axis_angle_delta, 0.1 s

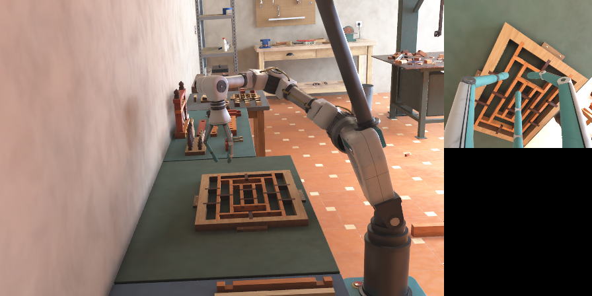R 590 -198 129, -6 0 -100, -100 -1 6, 50, tips 0 -32 200, 27 16 200, -27 16 200. Base. Camera 555 1545 710, 2 -96 -29, -100 -1 -6

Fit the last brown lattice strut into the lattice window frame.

position: 1.2 0.7 0.5; rotation: 0.02 -1.00 0.02 3.3; gripper: 5.0; index: 0.0 0.0 0.0; middle: 0.0 0.0 0.0
base: 0.0 0.0 0.0
